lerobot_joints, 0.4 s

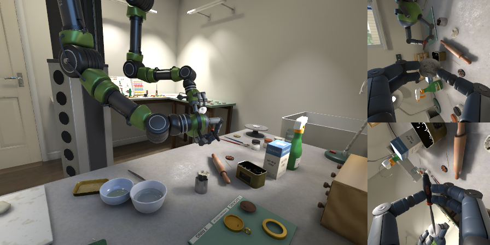R joints 3 1 62 129 -51 71, 581 -77 159, 53 72 -45, -64 -2 -77, 6, tips 0 -12 128, 12 11 130, -12 10 130. L joints -6 -12 106 15 -73 -49, 498 59 221, 58 -70 -42, -19 39 -90, 29, tips 0 23 128, 12 -23 131, -12 -23 130. Torso joints 775. Base. Camera 642 -701 360, -28 93 -25, 95 30 5
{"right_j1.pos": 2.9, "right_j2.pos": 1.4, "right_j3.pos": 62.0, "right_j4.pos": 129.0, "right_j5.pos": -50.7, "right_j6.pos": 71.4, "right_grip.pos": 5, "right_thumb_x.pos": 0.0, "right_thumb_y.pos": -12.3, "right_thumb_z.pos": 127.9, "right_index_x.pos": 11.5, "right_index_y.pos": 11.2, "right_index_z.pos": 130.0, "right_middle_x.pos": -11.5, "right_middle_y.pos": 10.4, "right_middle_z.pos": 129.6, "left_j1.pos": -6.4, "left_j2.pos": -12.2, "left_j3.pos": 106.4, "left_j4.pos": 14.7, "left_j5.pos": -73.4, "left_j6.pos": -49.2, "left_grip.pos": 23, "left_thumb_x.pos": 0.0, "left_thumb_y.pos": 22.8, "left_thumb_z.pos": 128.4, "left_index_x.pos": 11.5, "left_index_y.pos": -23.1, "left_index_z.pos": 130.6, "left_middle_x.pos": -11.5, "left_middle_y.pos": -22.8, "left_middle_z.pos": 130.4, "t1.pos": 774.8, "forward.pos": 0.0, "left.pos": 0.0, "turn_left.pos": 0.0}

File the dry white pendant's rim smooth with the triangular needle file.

{"right_j1.pos": -10.7, "right_j2.pos": -7.5, "right_j3.pos": 77.2, "right_j4.pos": 139.6, "right_j5.pos": -36.3, "right_j6.pos": 66.3, "right_grip.pos": 0, "right_thumb_x.pos": 0.0, "right_thumb_y.pos": -3.9, "right_thumb_z.pos": 123.3, "right_index_x.pos": 11.5, "right_index_y.pos": 2.1, "right_index_z.pos": 124.8, "right_middle_x.pos": -11.5, "right_middle_y.pos": 2.8, "right_middle_z.pos": 125.5, "left_j1.pos": -6.4, "left_j2.pos": -12.1, "left_j3.pos": 106.3, "left_j4.pos": 14.7, "left_j5.pos": -73.4, "left_j6.pos": -49.2, "left_grip.pos": 11, "left_thumb_x.pos": 0.0, "left_thumb_y.pos": 11.5, "left_thumb_z.pos": 123.1, "left_index_x.pos": 11.5, "left_index_y.pos": -13.4, "left_index_z.pos": 126.6, "left_middle_x.pos": -11.5, "left_middle_y.pos": -13.1, "left_middle_z.pos": 126.4, "t1.pos": 774.9, "forward.pos": -0.2, "left.pos": 0.0, "turn_left.pos": 0.0}
